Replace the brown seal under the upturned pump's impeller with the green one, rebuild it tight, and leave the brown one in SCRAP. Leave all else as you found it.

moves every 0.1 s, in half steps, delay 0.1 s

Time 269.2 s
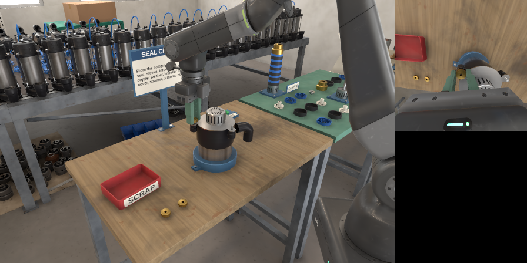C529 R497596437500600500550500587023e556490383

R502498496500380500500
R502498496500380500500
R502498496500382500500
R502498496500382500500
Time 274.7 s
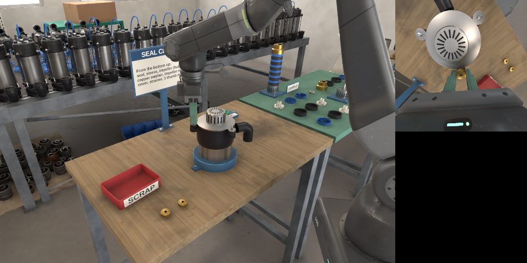C529 R497596437500600500506500400022e556490383

R502498496500382500500
R502498496500380500500
R502496496500380500500
R502496496500382500500
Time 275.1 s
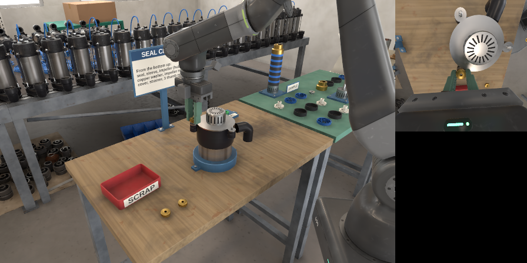C529 R497596437500600500577500436022e556490383

R502496496500382500500
R500496496500380500500
R500496496500380500500
R500496496500380500500
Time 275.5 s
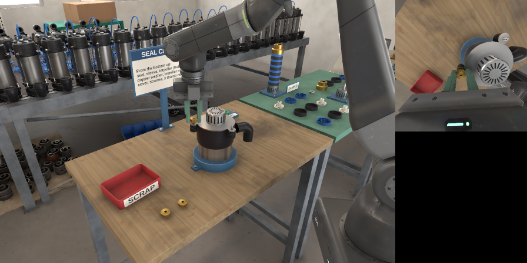C529 R497596437500600500599500517022e556490383

R500496496500380500500
R500496496500380500500
R500496496500380500500
R500496496500380500500
